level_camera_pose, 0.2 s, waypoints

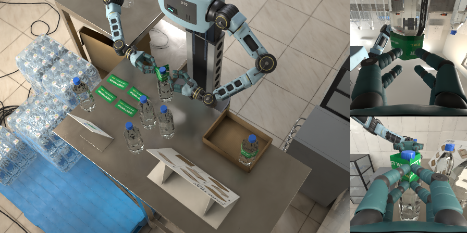R -187 1606 1133, 80 0 -60, -60 0 -80, 0, tips 19 -4 132, 19 10 134, -19 9 133, -19 -6 133. L -92 1591 1063, -79 -1 61, -61 0 -79, 21, tips 18 18 131, 19 -19 131, -19 -20 131, -19 19 131. Base. Camera 1840, -4 88 47, 100 5 0
R453902533580500440440500420000t500500500i500500500m500500500r500500500 L477898516421499561439500421021t500500500i500500500m500500500r500500500 B500500500

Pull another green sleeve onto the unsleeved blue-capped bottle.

R453903533580500440440500420000t500505498i500490496m500491496r500509496 L477898516421499561439500421017t500499500i500501500m500502500r500498500
